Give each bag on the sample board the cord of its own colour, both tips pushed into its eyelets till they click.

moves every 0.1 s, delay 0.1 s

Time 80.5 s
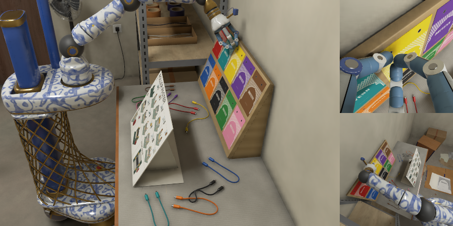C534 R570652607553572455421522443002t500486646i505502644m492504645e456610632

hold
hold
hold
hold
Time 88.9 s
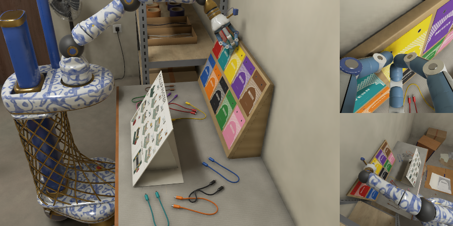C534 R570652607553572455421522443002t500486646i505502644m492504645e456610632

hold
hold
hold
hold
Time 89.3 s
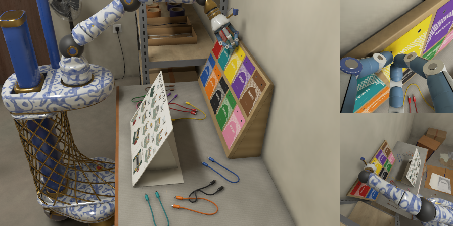C534 R570652607553572455421522443002t500486646i505502644m492504645e456610632

hold
hold
hold
hold
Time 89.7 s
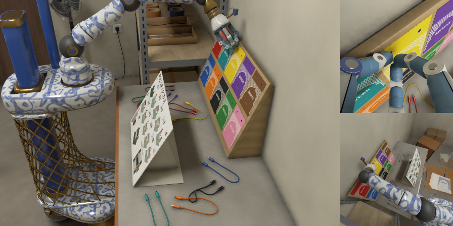C534 R570652607553572455421522443002t500486646i505502644m492504645e456610632

hold
hold
R496498500t500499500i508505502m495503501
R490495500t500495500i512508502m491505501
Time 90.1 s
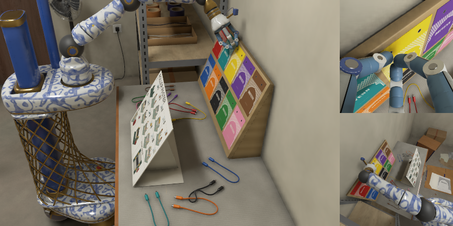C534 R570652607553572455421522443002t500486646i505502644m492504645e456610632

R478489499
R466487498500499502500t500496500
R455495498500494508500
R451506497499488514500
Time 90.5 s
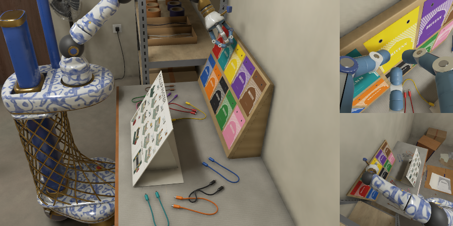C534 R561648606553572456421522442020t500482646i516509646m484509646e447599634

R450515497499483519500
R449520499500479522500
R449523499501477523500
R449524499502476522500
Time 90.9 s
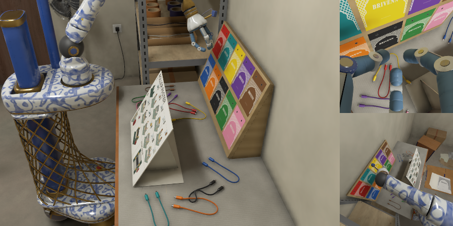C534 R538654606543584466435502424022t500481646i517510646m483509646e432586628

R452525499504475521500
R458528499505474520500
R473536501506473519500
R489543504507472518500
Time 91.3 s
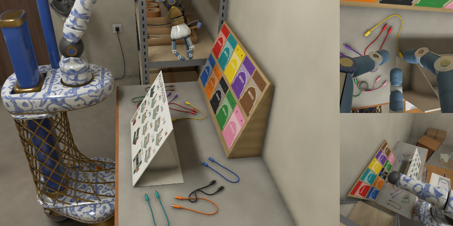C534 R517666606526595483470490405022t500481646i517510646m483509646e424580620

R504549506509472516500
R514553506510472514500
R518555506511472512500
R519555507513473511500
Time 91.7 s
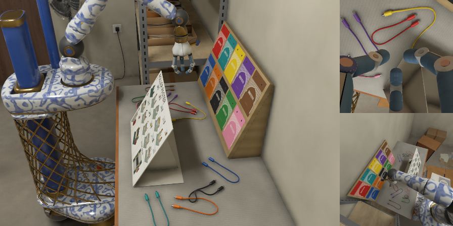C534 R516687609505600500515500401022t500481646i517510646m483509646e440590614

R518555507514473509500
R517553506514474507500
R511542504512480505500
R505530501509487503500
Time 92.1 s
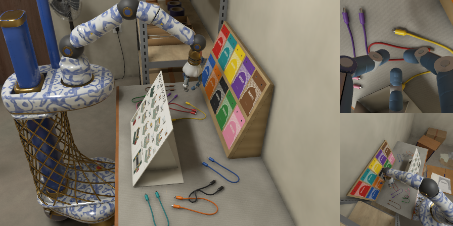C534 R523711613485597518551523417022t500481646i517510646m483509646e460613605

R501515499505494501500
R500504500
hold
R500500500500500499500
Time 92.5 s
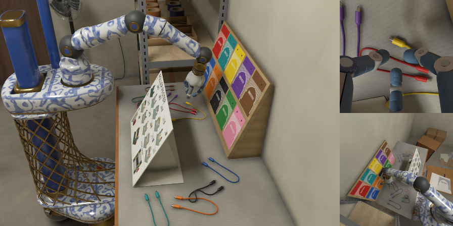C534 R524719613480595524560531426022t500481646i517510646m483509646e464623602

hold
hold
R499512503504493505500
R499524506509486510500
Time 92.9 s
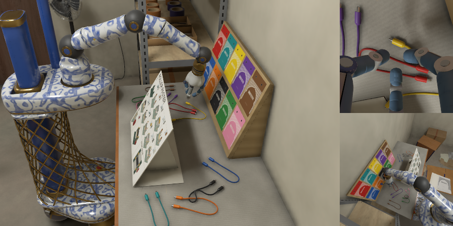C534 R525719613481595524560531426022t500481646i517510646m483509646e464623602

R499527506510486510500
R497525506508488508500
R497519505505493505500
R498514503
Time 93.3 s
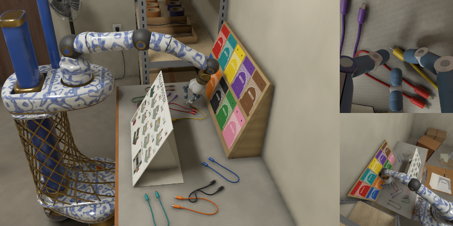C534 R523729616463588530568548444022t500481646i517510646m483509646e471646602

R499507501
Ri500501501
hold
R499502501m500502501
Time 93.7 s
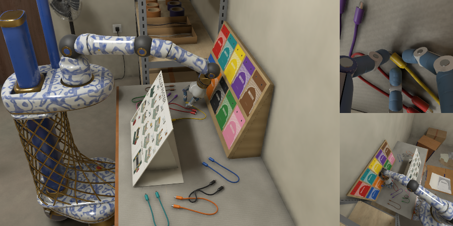C534 R523732616461587531568550447021t500481646i516508646m484508646e471651602

Ri501503501
Rm500503501
Rt500496500i490495499m509496500
Ri489496500m510496500
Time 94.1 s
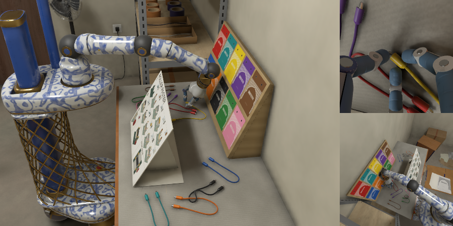C534 R523732616461587531568550446020t500481646i516508646m484508646e471650602

Ri491497500
Ri496501501m503502501
Ri496502500
Rm502503501
Ri497502500
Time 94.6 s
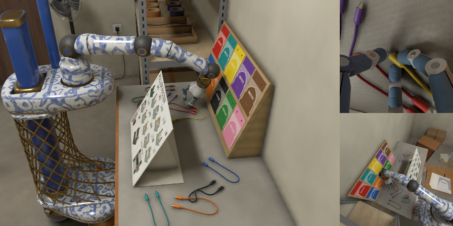C534 R523732616461587531568550446015t500477646i511504648m488505648e471651602

Rm501503501
Ri497503500m501504501
Rm500504501
Ri498503500m499504501
hold
Rm499504502
Ri499503500m498504502
R500501500
R500499500m497504502
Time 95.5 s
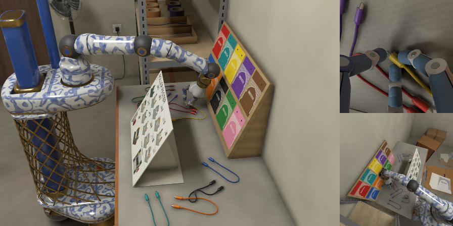C534 R523732616461587531568550447016t500477646i511505648m488505648e471650602

R500497500i498501501
R500495500
R500493500i491496498m510496497
R500492500
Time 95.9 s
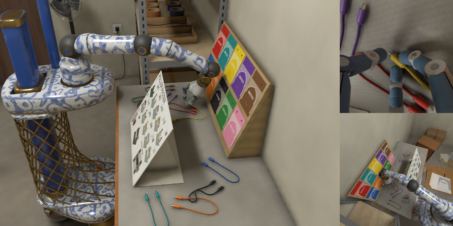C534 R523731616461587531568550446019t500477646i510507649m485508650e471649602

Rm509496497
Rm507499498
Ri492500498
Ri493500498
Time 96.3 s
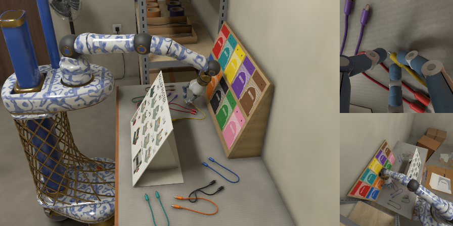C534 R523729616461587531568550446015t500477646i509504649m488506650e471648602

R499499501500501500500
R496499503497508499500
R493499505493516498500
R491498508491522497500
